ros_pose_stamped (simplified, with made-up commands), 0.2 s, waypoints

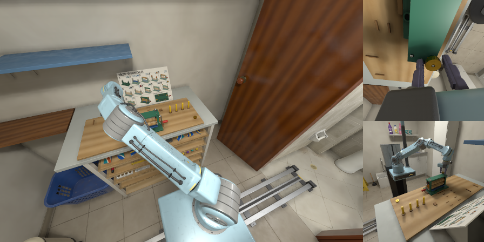R 651 297 1011, 0 -1 -100, -91 -42 0, 35. Base. Camera 16 156 1544, 65 -25 -72, -35 -94 0
pose: {position: {x: 0.6506, y: 0.2970, z: 1.0108}, orientation: {x: 0.842, y: -0.540, z: 0.002, w: 0.004}}
gripper: {position: 0.0349}
base: {forward: 0.0000, left: 0.0000, turn_left: 0.000}

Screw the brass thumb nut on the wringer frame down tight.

pose: {position: {x: 0.6448, y: 0.3037, z: 1.0109}, orientation: {x: 0.949, y: -0.314, z: -0.002, w: 0.004}}
base: {forward: 0.0000, left: 0.0001, turn_left: 0.000}
